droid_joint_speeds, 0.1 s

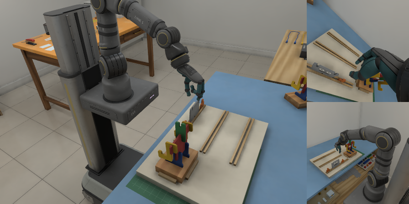R joints 25 -8 18 122 -6 29 12, 461 -39 166, 0 -1 -100, 97 -23 1, 16, tips 13 19 104, 13 59 106, 5 37 62. Torso joints 465. Base. Camera 707 -646 586, -47 68 -56, 84 54 -5

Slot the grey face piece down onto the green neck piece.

[-0.25, 0.00, -0.03, 0.22, 0.34, -0.20, -0.53, 0.79, 0.000, 0.000, 0.000, 0.000, 0.000, 0.000, 0.000, 0.000, 0.000, 0.000, 0.000, 0.000, 0.00]
